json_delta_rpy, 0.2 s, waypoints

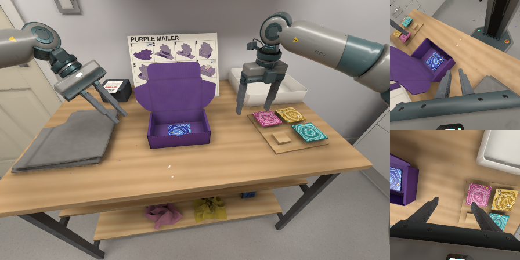R 610 -306 102, 0 0 -100, 7 -100 0, 104. L 598 163 129, -23 -53 -81, -73 65 -22, 25. Base. Camera 138 -13 462, 73 -11 -67, -16 -99 0

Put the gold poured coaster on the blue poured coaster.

{"right": {"position": {"x": 12.2, "y": -76.8, "z": -5.5}, "rotation": {"roll": -0.4, "pitch": 0.0, "yaw": -1.1}}, "left": {"position": {"x": 0.0, "y": 0.2, "z": 0.1}, "rotation": {"roll": 0.3, "pitch": -0.2, "yaw": -0.4}}, "base": {"forward": 0.8, "left": -0.4, "turn_left": 0.0}}
